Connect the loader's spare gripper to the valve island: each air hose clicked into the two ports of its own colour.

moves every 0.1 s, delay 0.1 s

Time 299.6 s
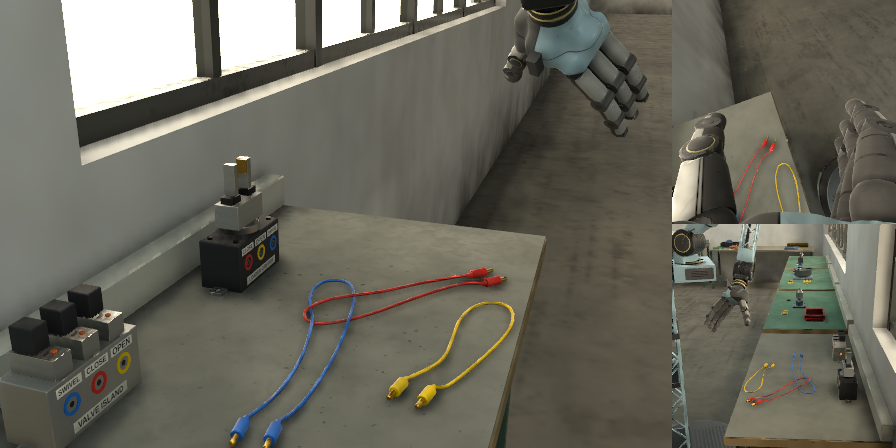C520 R587542510539567563574518435153t500408676i530590678m500590678r470590678e536387436

hold
Ri500503499r500503499
Ri500513494r500513494
Ri500520490r500520490
Ri500527483r500527483
Ri500521485r500521485
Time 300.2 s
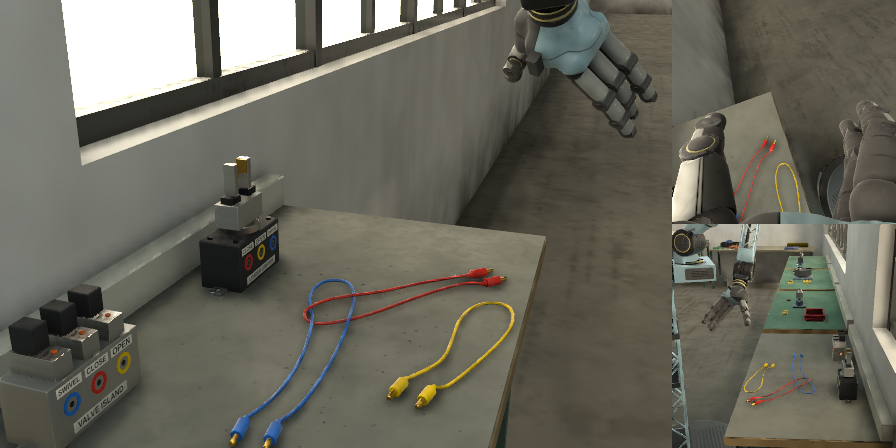C520 R587542510539567563574518435153t500408676i530606671m500590678r470606671e536387436

Ri500514489r500514489
Ri500507494r500507494
hold
hold
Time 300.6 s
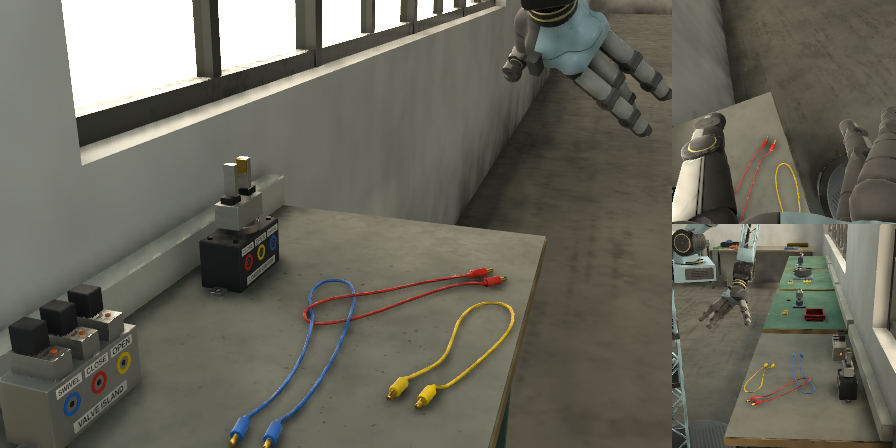C520 R587542510539567563574518435153t500407676i530624657m500590678r470624657e536387436

R499500500499503500500t500504500m500497500
R498501499499507500500t500507500m500493500
R495503497498509501500t500510500m500490500e480508484
R492504495498510501500t500510499m500490499e474512478
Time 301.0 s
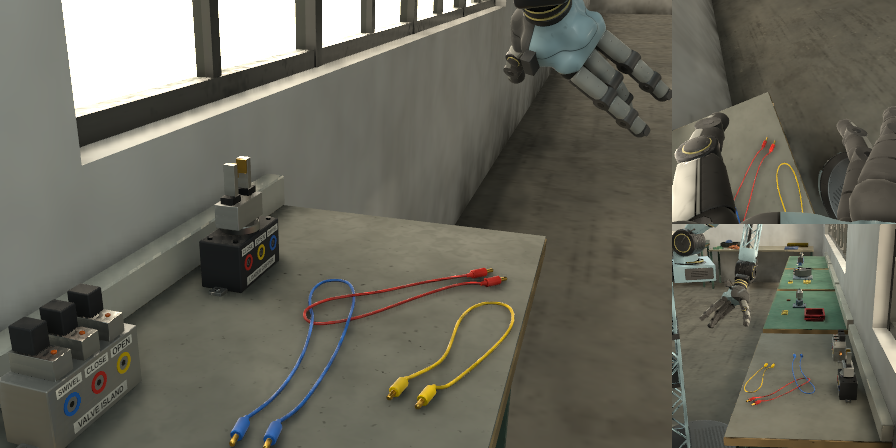C520 R586543510543567560570518431148t500413676i530625657m500584679r470625657e533387434

R491503496498511501500t500509499m500490499e478510481
R489505495497511502500t500508500m500490500e489506491
R488507494497511502500t500507500m500490500e504498505
R486509492497512502500t500506500m500489500e516493516
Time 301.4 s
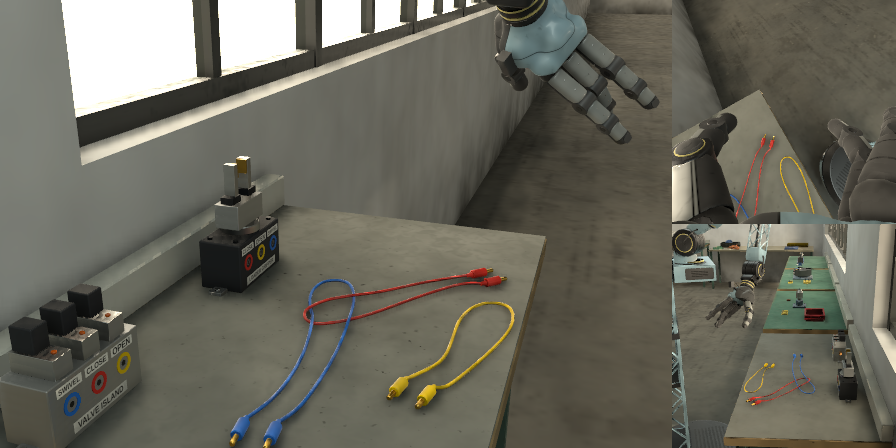C520 R583545508550571551558516420124t500424676i530625657m500571678r470625657e526391428

R484510489496513503500t500507500m500489500
R479512485496514504500t500507500m500489500
R474515482496516505500t500508499m500489500
R471517480495517505500t500509500m500489500
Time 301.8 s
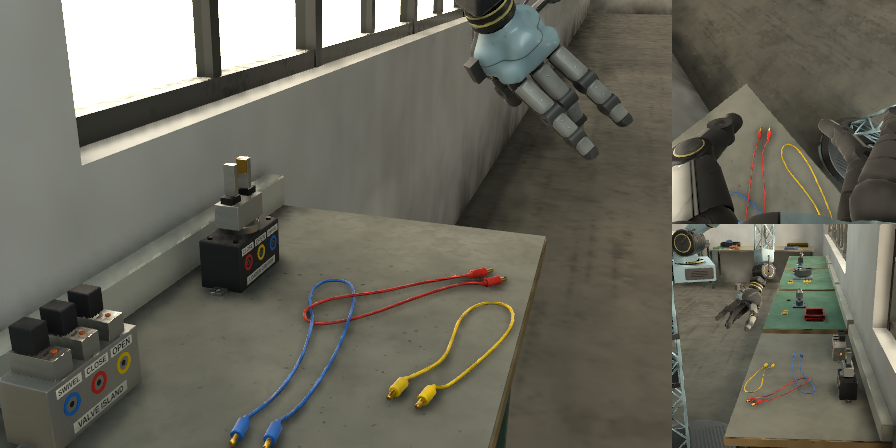C520 R575549502555574538541515410103t500431676i530625657m500558678r470625657e532389434

R471517480495517505500t500509499m500489497
R471517481496517505500t500509500m500489492
R471517480497517505500t500509500m500489488
R471518480497517504500t500509500m500490485
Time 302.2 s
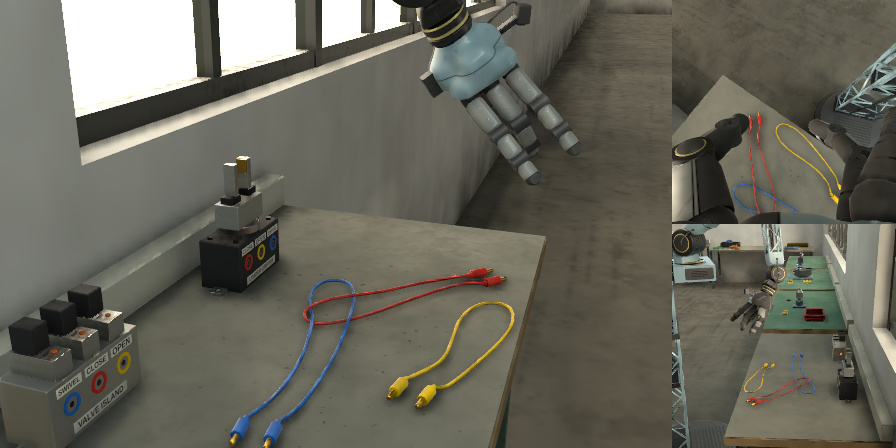C520 R561557493557580518514512402075t500442676i530625657m500541670r470625657e535392444

R472517481498518504500t500509499m500490490
R473517482498518504500t500510495m500490495
R474517482498518504500t500511490m500490499
R474516482498518504500t500511485m500489499
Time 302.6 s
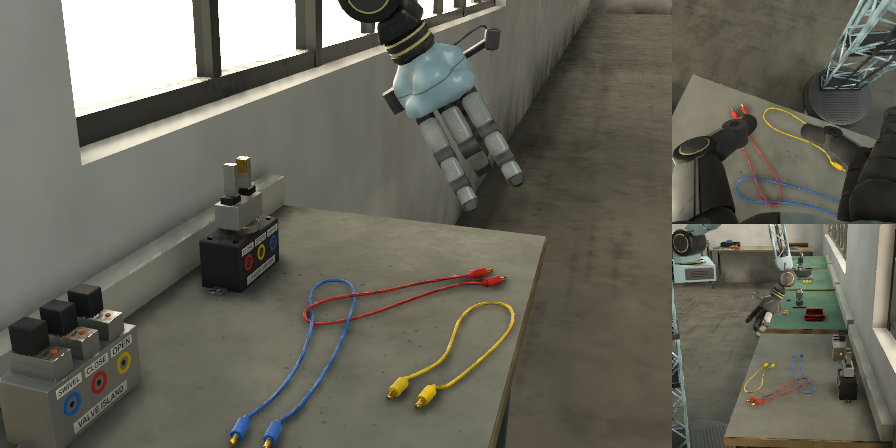C520 R549564485555583502489510401050t500455671i530625657m500528660r470625657e534398449

R474516482498518503500t500510487m500495500
R474516483499518503500t500510491m500496500
R475517482499518503500t500508496
R475516483499518503500t500506499
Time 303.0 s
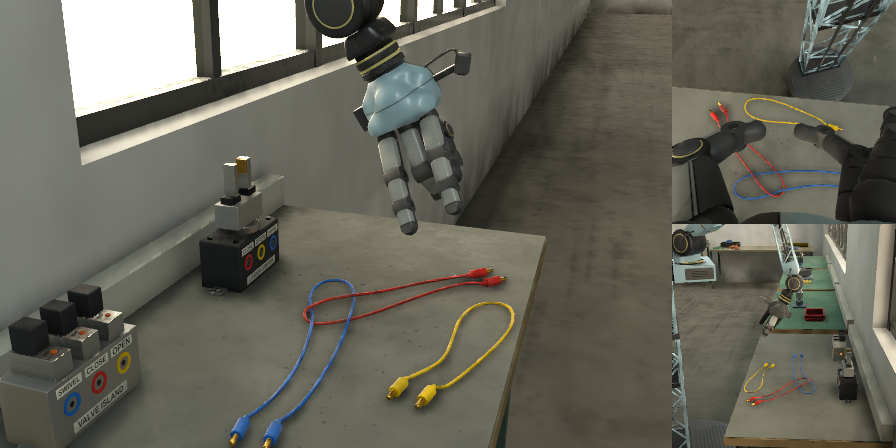C520 R540570478551585489467508406032t500467658i530625657m500522660r470625657e534403453

R476516483498518503500t500505501
R475515483499518503500t500506501
R475516483499518503500
R475515482499518502500t500505500
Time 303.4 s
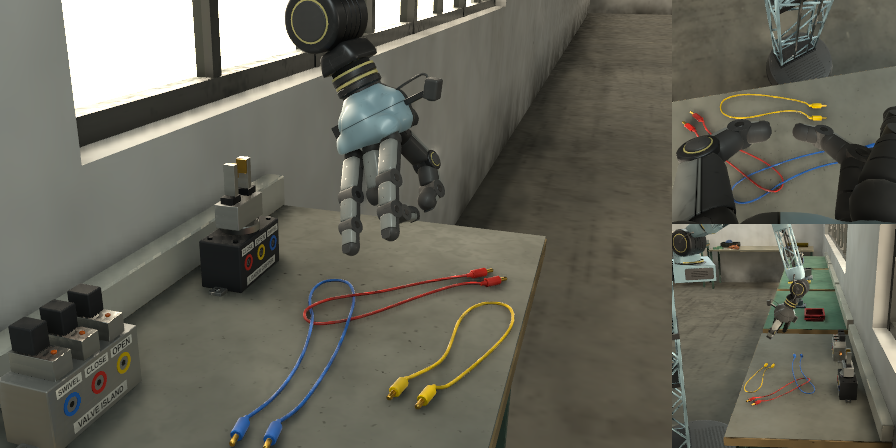C520 R529577471543587476444505418024t500473658i530625657m500521660r470625657e532409457

R475516482499518502500t500501499i500499501m500497499r500499501
R475516482499518503500t500499500i500501500m500499500r500501500
R475516482499518503500t500499500
R475516482499518502500t500502500m500501500
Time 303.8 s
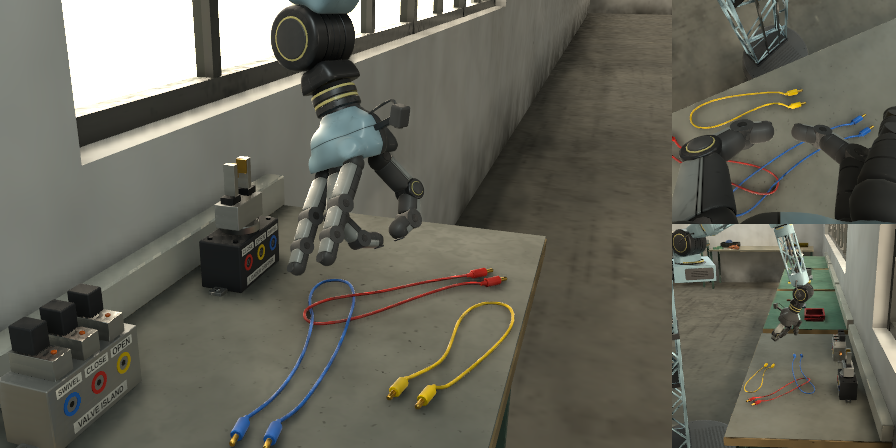C520 R518584463533587465424502435021t500475658i530626656m500519660r470625656e531416460

R474517481500518502500i500499501r500499501
R473518480500518502500t500502500m500501500
R473517480500518503500
R473518480500518503500
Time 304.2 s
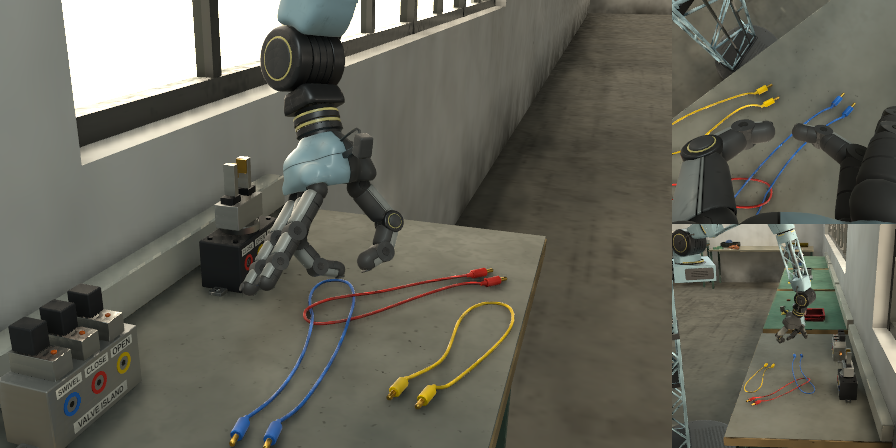C520 R506591455521588458410501456020t500477658i530624657m500520660r470624657e530422463

R473518480500518503500
R473518479500517502500
R474517480500517502500
R475517480500518503500
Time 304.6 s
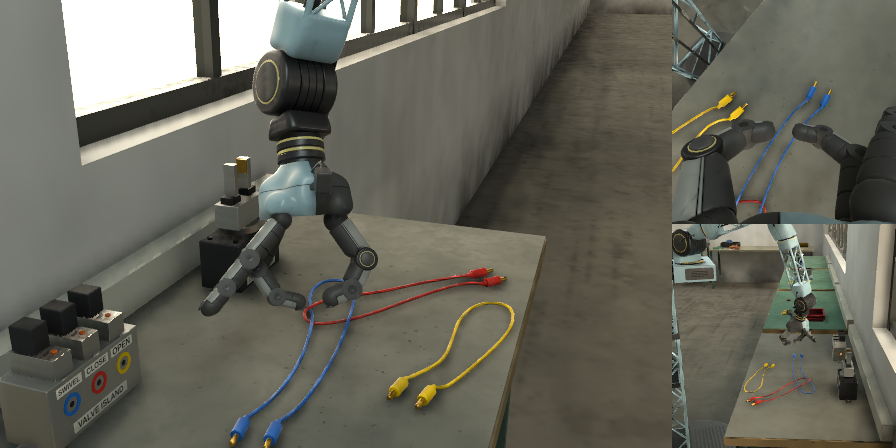C520 R492599445506588454401498483020t500477658i530624657m500521660r470624657e527430465

R478516482500519503500
R481515484501519503500
R486513486502518502500
R490511488502516502500
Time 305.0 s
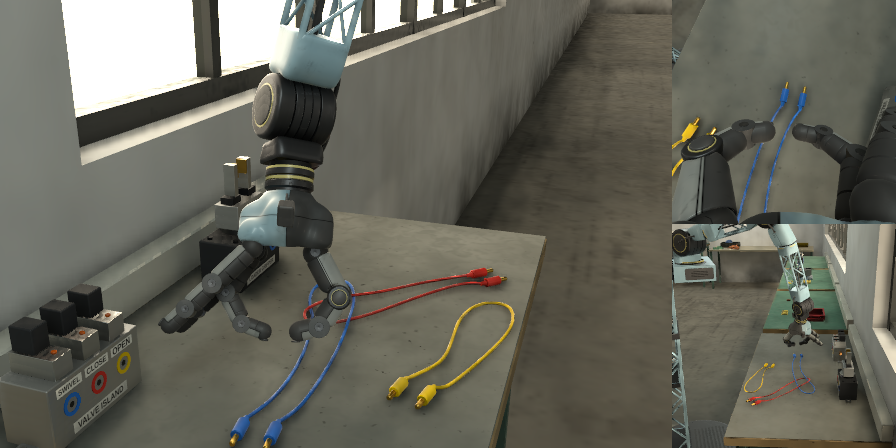C520 R484605439493589455400495507020t500477658i530625657m500521660r470624657e528434467

R494509492502514502500
R497509493501511501500
R499508495501507501500
hold
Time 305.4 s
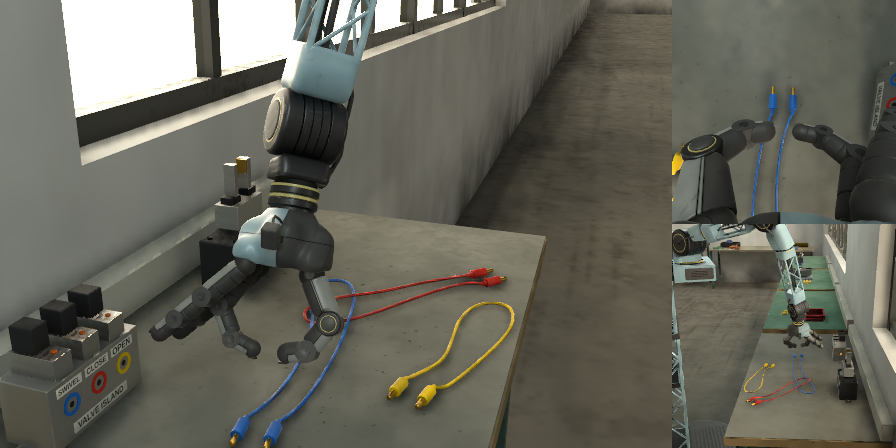C520 R481609435483590459403494525020t500477658i530625657m500521660r470624657e530438471

R500501499
hold
hold
R501507497
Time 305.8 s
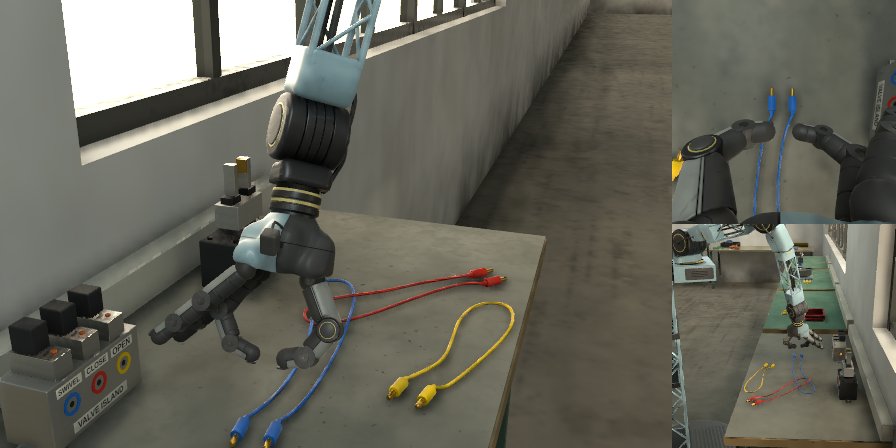C520 R481609435483590459404493526020t500477658i530625657m500521660r470624657e531438471

R504515495
R506521492500501500500
R506523492
R506524491
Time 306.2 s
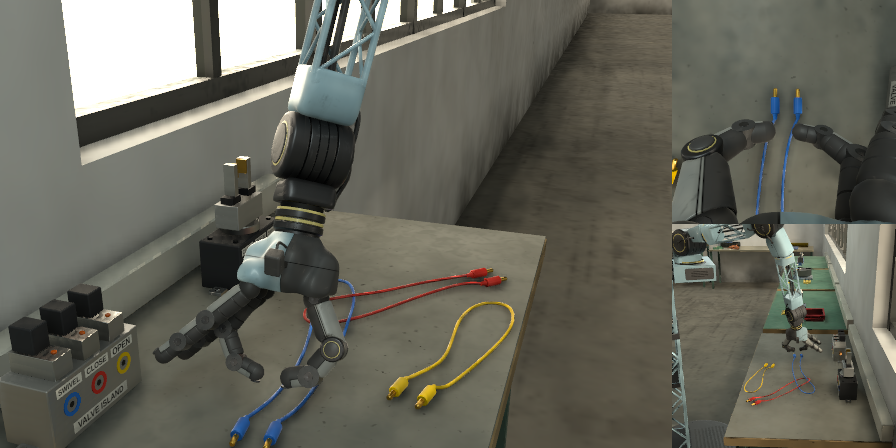C520 R483616432482590459404493527020t500477658i530625657m500521660r470624657e531443473

R505524493
R503520496
R501515499t500501500m500499500
R500509500t500505500m500495500
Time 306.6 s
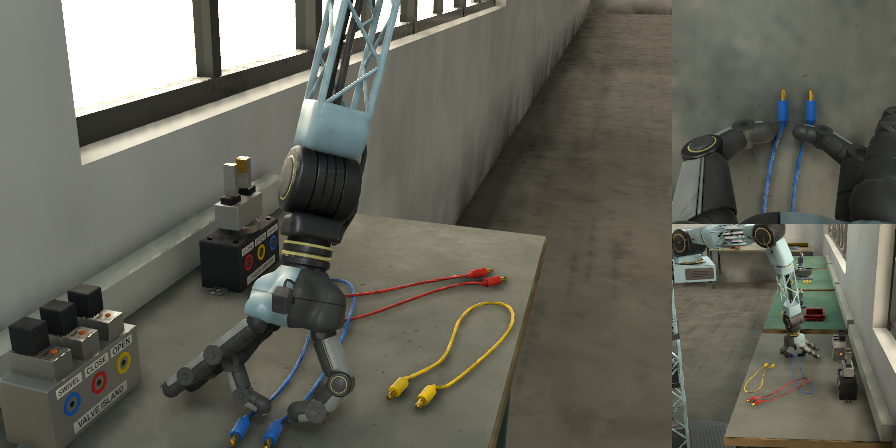C520 R484625430482590459404493527020t500477658i530625657m500520660r470624657e530454475

R501506499
Rt500504500m500495500
Rt500503500m500495500
Rt500502501m500495500
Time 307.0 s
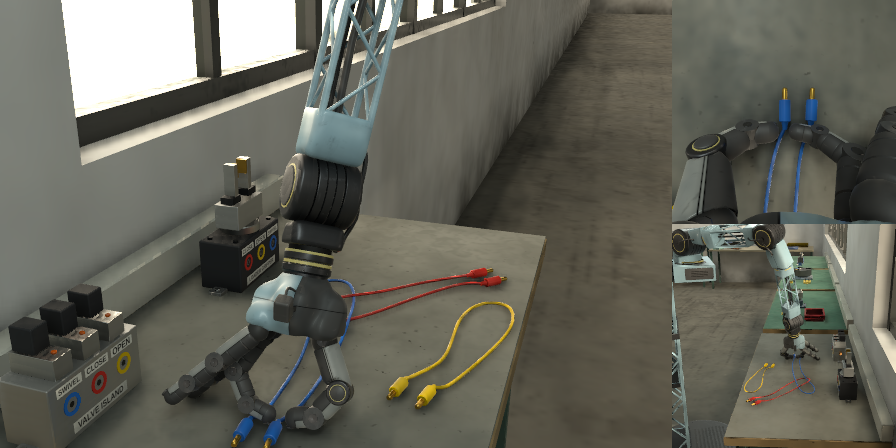C520 R484627430482590459404493527011t500482657i530625657m500515660r470624657e530456475

Rt500503501m500495500
Rt500503501m500495500
Rt500504501m500495500
Rm500500499
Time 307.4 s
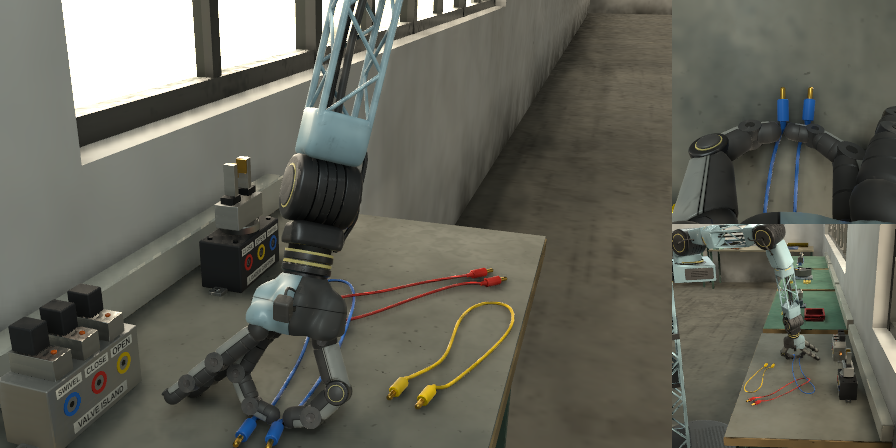C520 R484626430482590459404493527003t500485657i530625657m500510660r470624657e530455475

Rt500501500m500501499
Rt500501499i500499500m500495498r500499500
R499501500t500502498i500497503m500493497r500497503
R499498500t500502499i500495504r500495504
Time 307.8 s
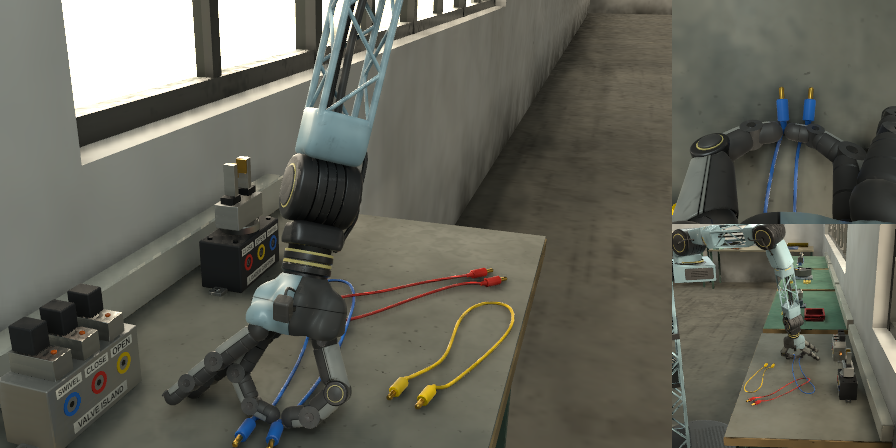C520 R484626430482590460404493527002t500485657i530623658m500510660r470623658e530455475

R500493501i500492506m500493497r500492506
R501484502t500504498i500492506r500492506
R501477503t500503498i500492506m500494497r500492506e501476496
R501478504i500492505r500492505
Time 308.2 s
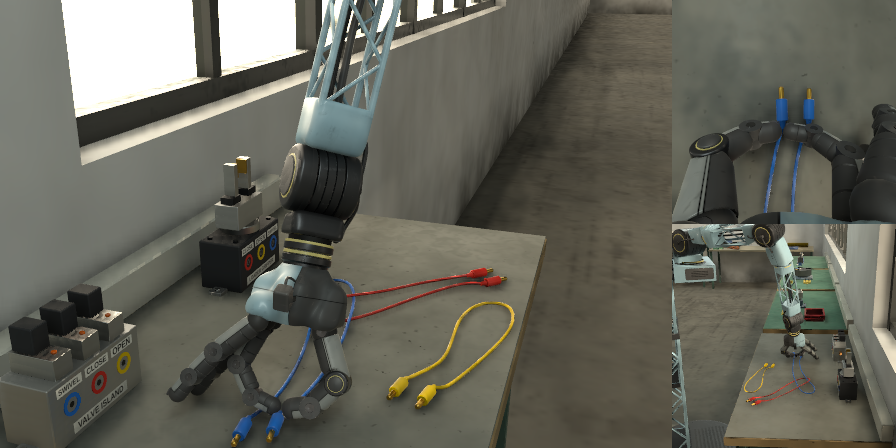C520 R484622430482590460404493527001t500485658i530615664m500509660r470616664e531453475

R501483504i500492505r500492505
R500491503i500492505m500495498r500492505
Ri500494504r500494504
R500500500
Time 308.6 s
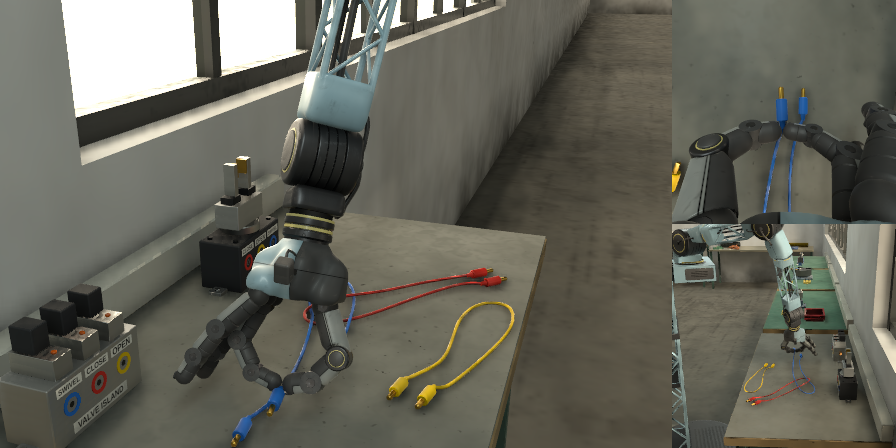C520 R485616432482590460404493527001t500485658i530606671m500509660r470606670e532445474

hold
R500499500500501500500
R500496500500503500500
R499493499500506501500
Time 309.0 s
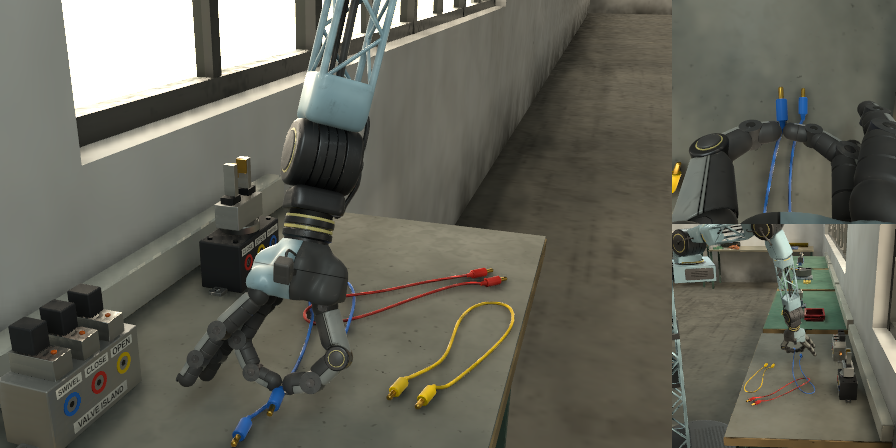C520 R485616432482590460404493528001t500485658i530603673m500509660r470603672e532445474

R498491499501510502500
R495491498502514502500
R489488497502517501500
R482486495502519500500m500494497r500499500
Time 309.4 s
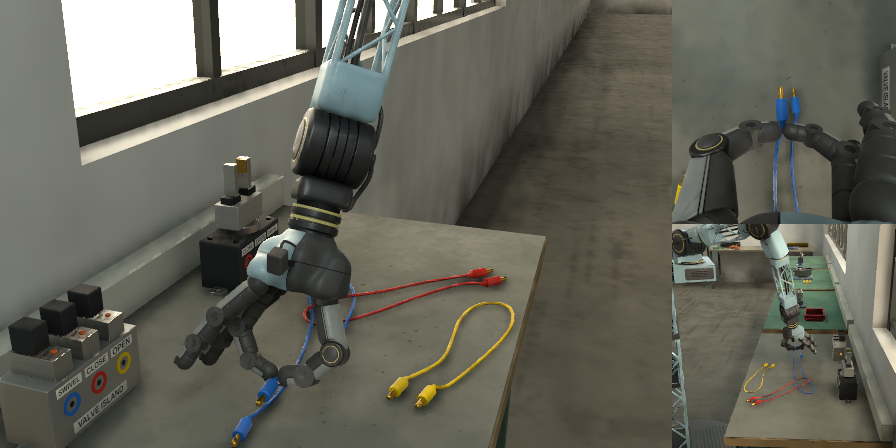C520 R483613432474590465410490543001t500485658i530603673m500509660r470603672e538444479

R477483493503519499500t500504498i500497501r500497502
R475483492503519498500t500505498i500496502m500492496r500495502
R475484491503519498500t500505497i500495502r500495503
R476487492504519499500t500506497i500495502m500491495r500495502e496500497
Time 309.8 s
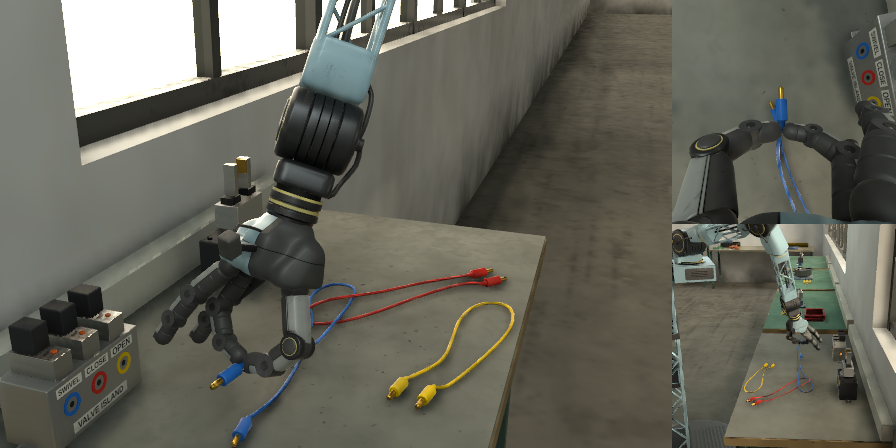C520 R471605429467592478427490568001t500485658i530599674m500509660r470598674e538440478

R479489493504519500500t500507496m500490494e501508503
R482492492504519501500i500498501e502516506
R485495492505519501500r500499501e502521507
R487497491506519502500i500499501
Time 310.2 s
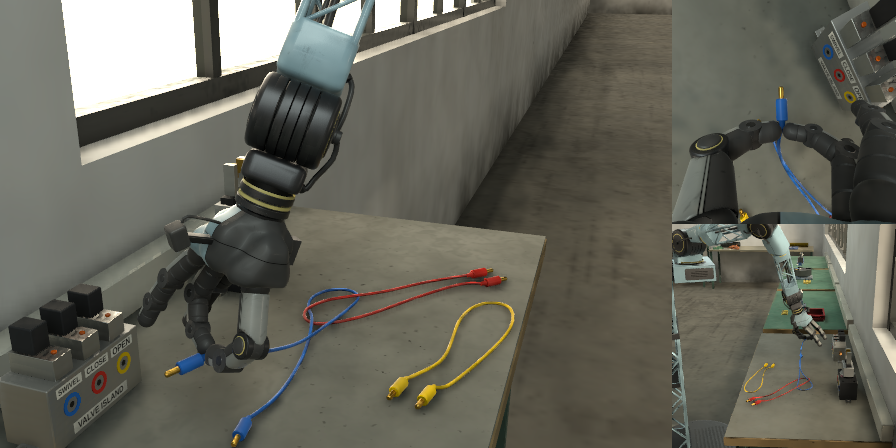C520 R463601426463593494449485584001t500485658i530595676m500509660r470595676e537445479

R489499492506519502500
R490500491507518503500
R490502490507518503500
R492503490508518503500e480526488
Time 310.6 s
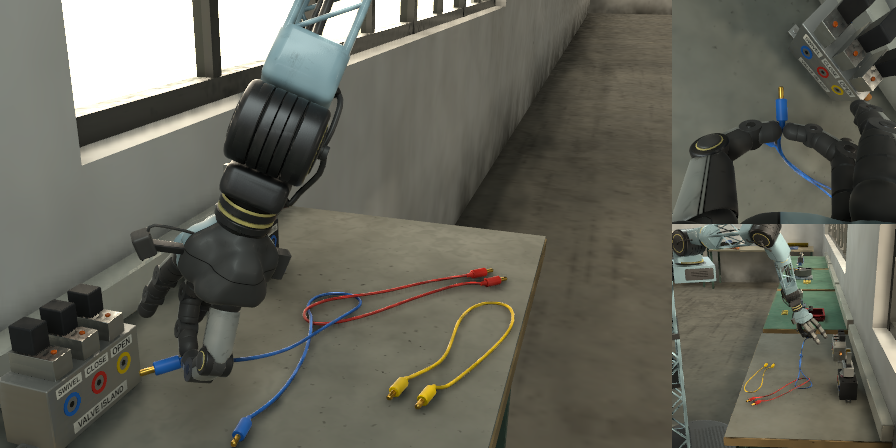C520 R459601424461591510470477593001t500485658i530595676m500509660r470595677e535452479

R493506490508518503500e476527483
R495508490509518503500e474529480
R496511488510517504500
R498513488511516504500
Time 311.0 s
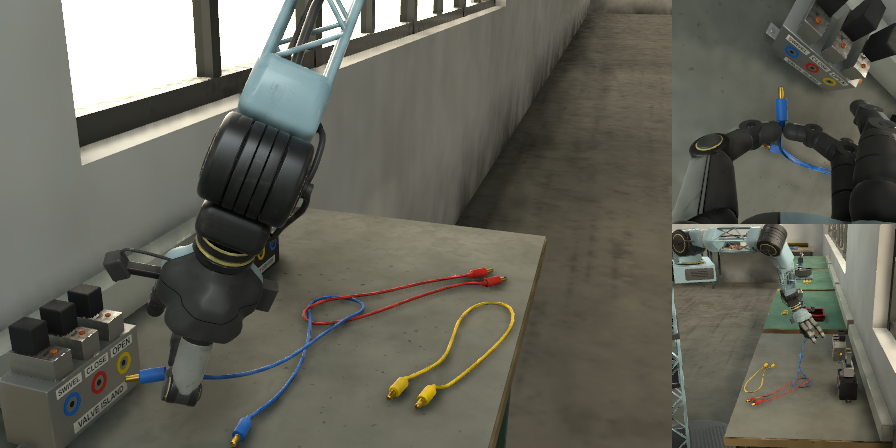C520 R456603420462588530497466594001t500485658i530595676m500509660r470595677e526462473

R500517488512516504500
R500519489512516504500e471537466
R498519491512516503500
R495517494511516502500
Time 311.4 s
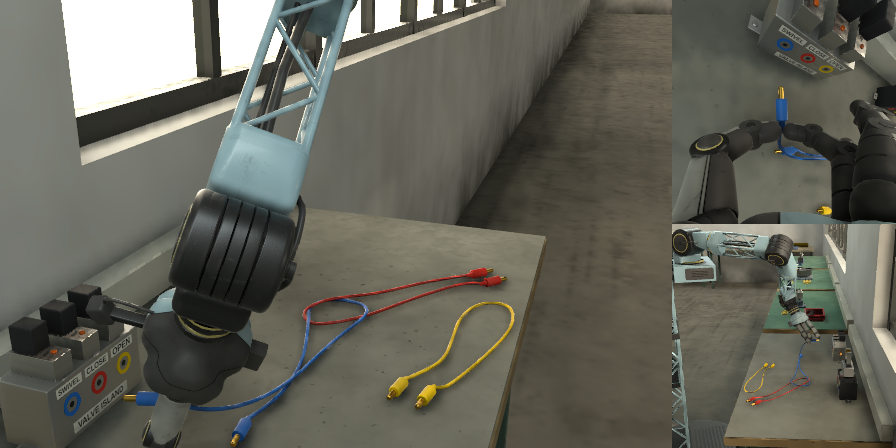C520 R456610417467579551520453586001t500485658i530595676m500509660r470595677e514476461

R491513497509515501500
R488510501507513500500
R486507504504509499500t500506497m500491495
R486506504502505499500t500504498m500494497
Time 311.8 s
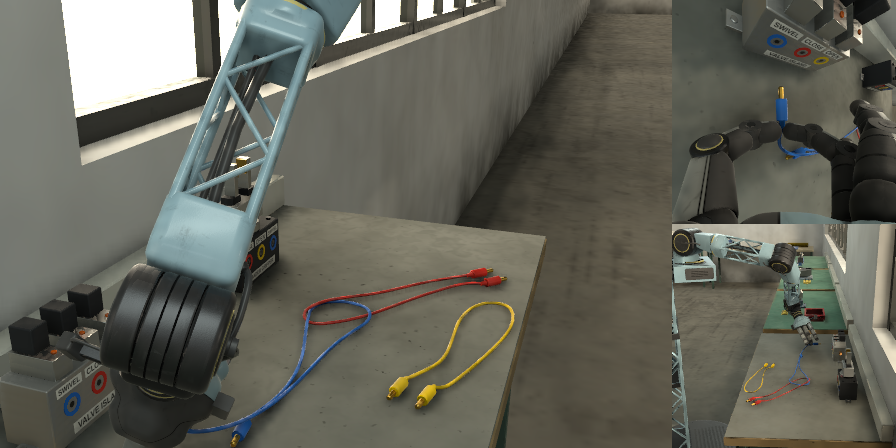C520 R452615417479572566537444574001t500485658i530595676m500509660r470595677e506487448

R491503502i500503499m500495497r500502498
R497501500i500505498r500505497
Ri500505497r500506497
Ri500504498r500505498
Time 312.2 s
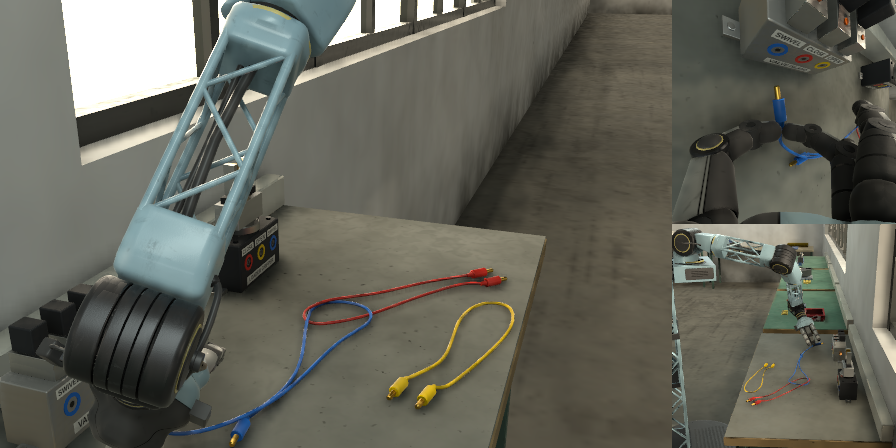C520 R449616417481572567539443572000t500485659i530598675m500508660r470598675e505489445

hold
hold
R498500501499502499500
R495500501499505497500
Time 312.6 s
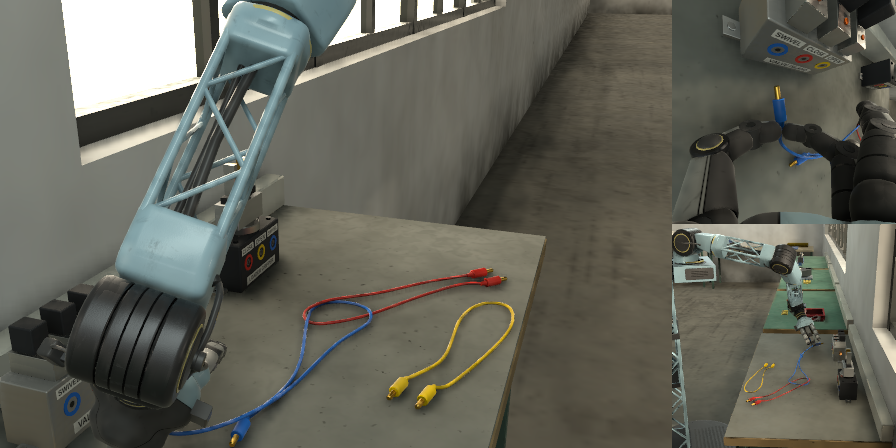C520 R449616418482572567539443572000t500485659i530602673m500508660r470602673e505489445

R492500502498508495500e499508496
R490500502498509494500i500501499r500501499e498509494
R491499503498509494500e498508494
R492499502498508495500
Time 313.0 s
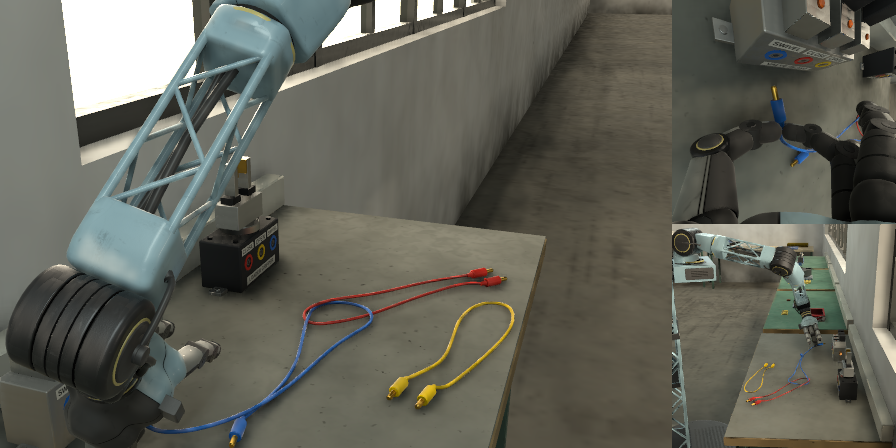C520 R446616419494575566542442569000t500485659i530602673m500508659r470602673e504491444

R494499501498506497500
R496500500499504498500
R498500500
hold
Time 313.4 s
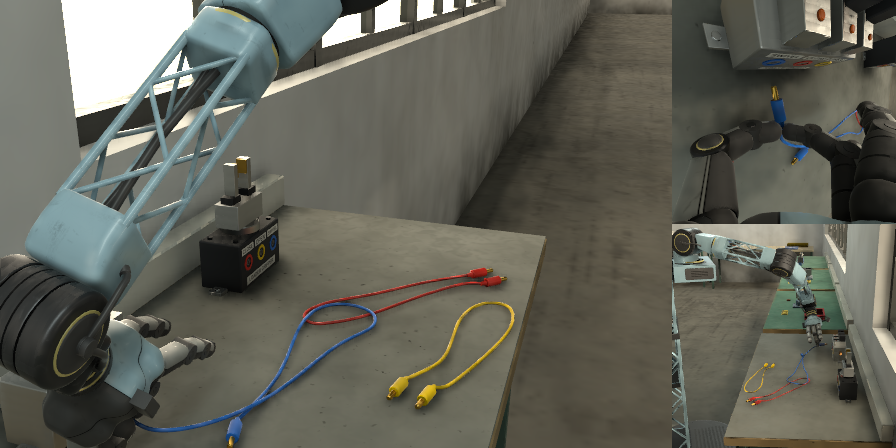C520 R444616419503576565545441567000t500485659i530603672m500508659r470602672e503494441

R500500500500500500500
hold
hold
R496501504
